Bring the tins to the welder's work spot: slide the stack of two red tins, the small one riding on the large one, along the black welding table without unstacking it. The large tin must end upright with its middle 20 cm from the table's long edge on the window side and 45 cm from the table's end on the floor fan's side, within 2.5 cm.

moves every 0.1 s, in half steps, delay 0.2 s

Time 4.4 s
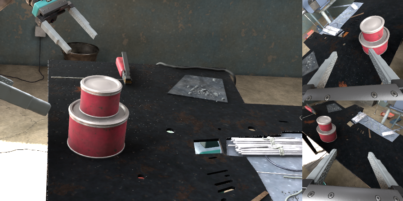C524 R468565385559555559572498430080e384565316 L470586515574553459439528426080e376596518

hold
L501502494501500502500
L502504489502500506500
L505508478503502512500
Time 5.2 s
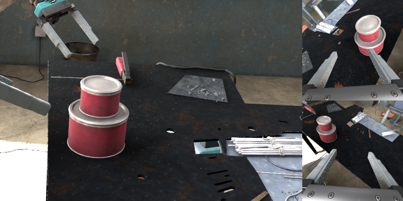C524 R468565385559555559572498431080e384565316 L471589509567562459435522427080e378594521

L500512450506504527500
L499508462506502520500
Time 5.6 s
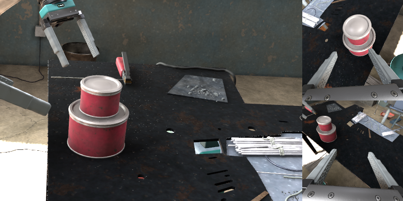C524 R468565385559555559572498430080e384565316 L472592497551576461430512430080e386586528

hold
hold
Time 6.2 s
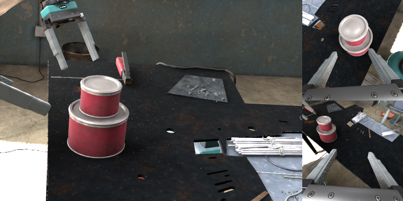C524 R468565385559555559572498431080e384565316 L472593495548579461428509431080e389583531

L527550468504502517500
L527560468505502518500
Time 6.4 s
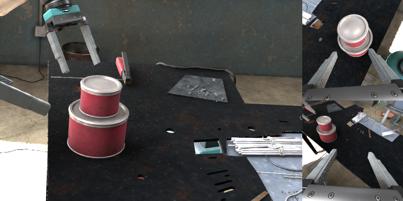C524 R468565385559555559572498430080e384565316 L474595492545581461428507431080e391582531

L521562474505500516500
L513550484504500509500
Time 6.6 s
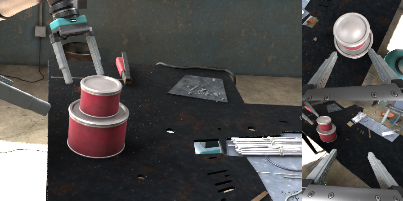C524 R468565385559555559572498430080e384565316 L477601489539584462427503432080e395580533

L504534492
L501524497
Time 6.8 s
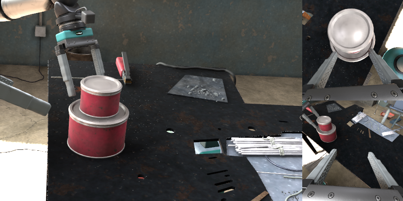C524 R468565385559555559572498430080e384565316 L479608486534587464427500432080e399577534

L500518500
L500510500
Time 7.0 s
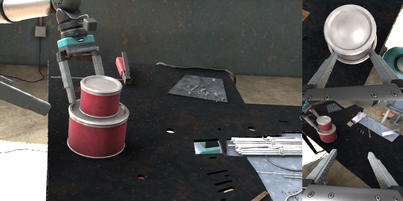C524 R468565385559555559572498430080e384565316 L479611485533587464427500432080e400577533

hold
hold
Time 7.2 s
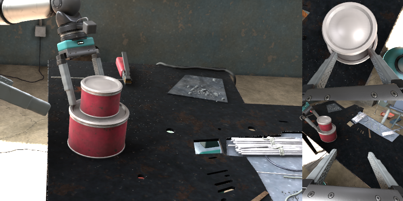C524 R468565385559555559572498430080e384565316 L480612485534587464427500432080e400578533

L499510503
L501512509499498503500
L506514520499496503500
L509514532499494503500
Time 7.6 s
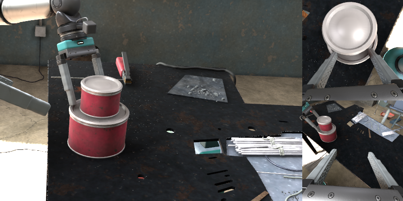C524 R468565385559555559572498431080e384565316 L480612485534587464427500432080e400578533

L514516546499490503500
L520516559501488502500
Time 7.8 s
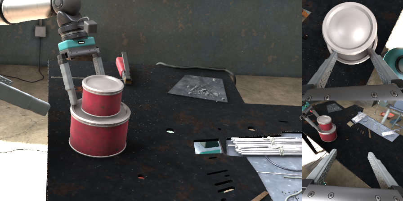C524 R468565385559555559572498431080e384565316 L480612487535586464427500431080e399578533

L526516572501488502500
L531516583499488503500
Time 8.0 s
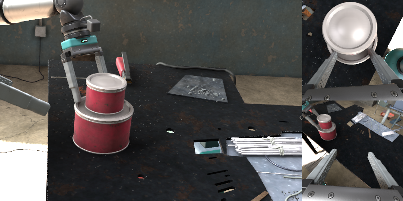C524 R468565385559555559572498431080e384565316 L482612492536586464430500429080e399579533

L530516586498490501500
L527518578500492500500
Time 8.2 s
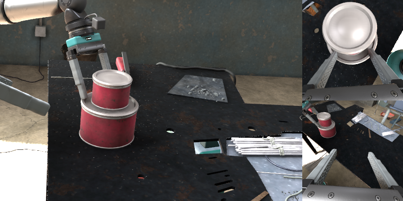C524 R467565385559555559572498431080e384565316 L485612499538586466433500426080e399578533

L521518565501494502500
L518518553
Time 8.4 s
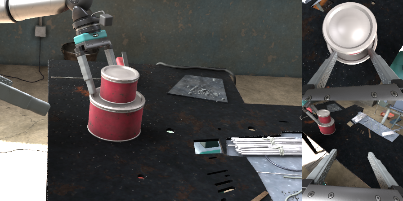C524 R468565385559555559572498431080e384565316 L489612508540585466436500424080e400578533

L512518540
L508518526499498503500
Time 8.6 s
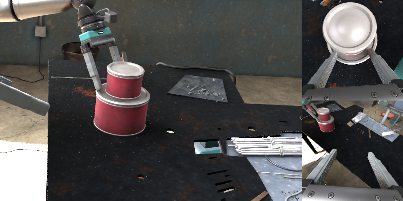C524 R467565385559555559572498431080e384565316 L492612514542585467437500422080e401577534

L503518515
hold
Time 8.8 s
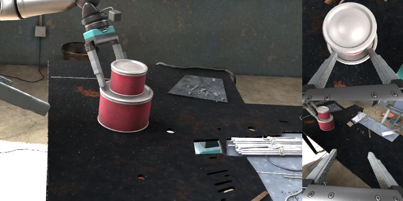C524 R468565385559555559572498431080e384565316 L493612519542585467437500422080e403576534

hold
hold
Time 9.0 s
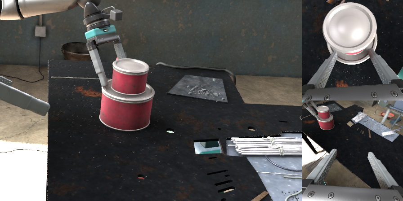C524 R467565385559555559572498431080e384565316 L494612520542584466438500422080e403575534

L498488504
L492472506
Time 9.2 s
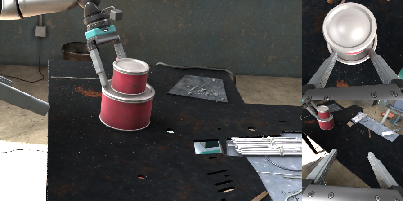C524 R467565385559555559572498431080e384565316 L494612520542584467438500422080e403575534

L484450513
L468440521
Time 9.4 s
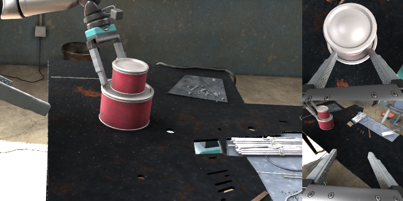C524 R468565385559555559572498431080e384565316 L494610521541585467438499422080e404575534

L454432535
L445434544
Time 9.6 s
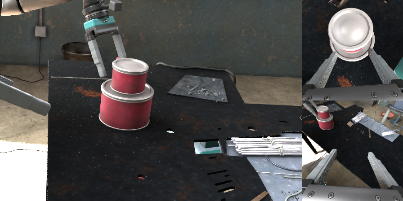C524 R468565385559555559572498431080e384565316 L491604523541585467438499421080e403574535

L445438544
L452446536
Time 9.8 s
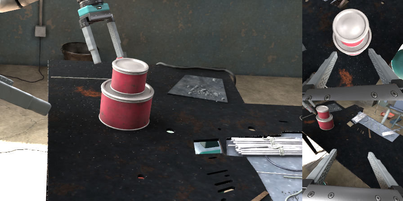C524 R468565385559555559572498431080e384565316 L486597527541585467438500421080e401573536

L466462525
L481476515
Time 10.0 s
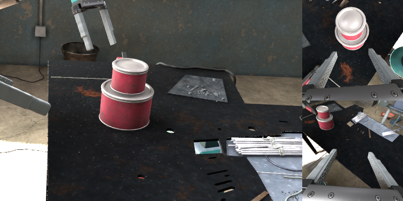C524 R468565385559555559572498431080e384565316 L480591532541585467438500421080e399573536

L491488508
hold
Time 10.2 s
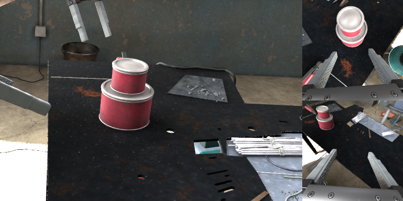C524 R468565385559555559572498431080e384565316 L477587534541585467438500421080e398572536

hold
hold
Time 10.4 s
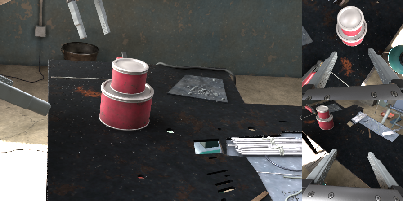C524 R468565385559555559572498431080e384565316 L476586535541585467438500421080e398572537

hold
hold
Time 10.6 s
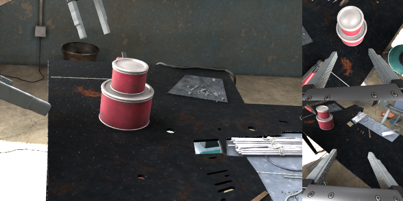C524 R468565385559555559572498431080e384565316 L476586535541585467438500421080e398572537

hold
hold
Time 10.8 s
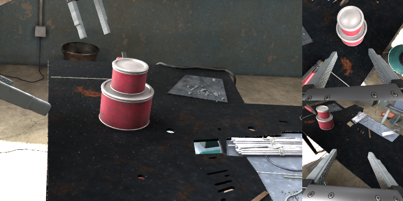C524 R468565385559555559572498431080e384565316 L476586535541585467438499421080e398572537

hold
hold
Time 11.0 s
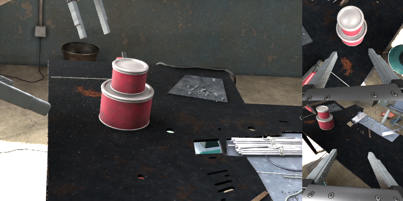C524 R468565385559555559572498431080e384565316 L476586535541585467438499421080e398572537

hold
hold
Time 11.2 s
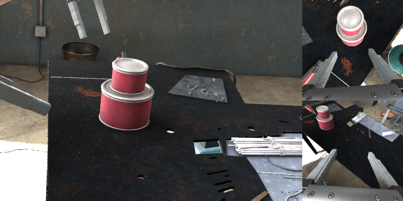C524 R468565385559555559572498431080e384565316 L476586535541585467438499421080e398572537

done
